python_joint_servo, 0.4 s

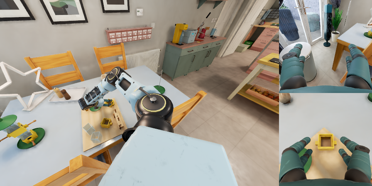R joints 83 50 -123 72 55 -80 -136, 488 -533 95, -5 -74 -67, -100 7 -1, 74, tips 19 -45 131, 19 45 131, -19 45 131, -19 -45 131. L joints -47 65 14 109 -85 -13 -123, 488 431 171, 96 -9 -26, -9 -100 0, 112, tips 19 66 131, 19 -66 131, -19 -66 131, -19 66 131. Torso joints 752. Base. Head -75 43. Camera 74 -81 688, 18 -71 -68, -97 -25 0
right.servo_j([1.442, 0.866, -2.152, 1.255, 0.961, -1.393, -2.372])
right.gripper.move(0.074)
right.move_thumb(0.019, -0.045, 0.131)
right.move_index(0.019, 0.045, 0.131)
right.move_middle(-0.019, 0.045, 0.131)
right.move_ring(-0.019, -0.045, 0.131)
left.servo_j([-0.819, 1.127, 0.242, 1.908, -1.484, -0.223, -2.148])
left.gripper.move(0.112)
left.move_thumb(0.019, 0.066, 0.131)
left.move_index(0.019, -0.066, 0.131)
left.move_middle(-0.019, -0.066, 0.131)
left.move_ring(-0.019, 0.066, 0.131)
torso.move(0.752)
base.move(0.000, 0.000, 0.000)
head.move(-1.318, 0.743)

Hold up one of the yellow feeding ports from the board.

right.servo_j([1.423, 0.858, -2.154, 1.232, 0.958, -1.374, -2.374])
right.move_thumb(0.019, -0.045, 0.130)
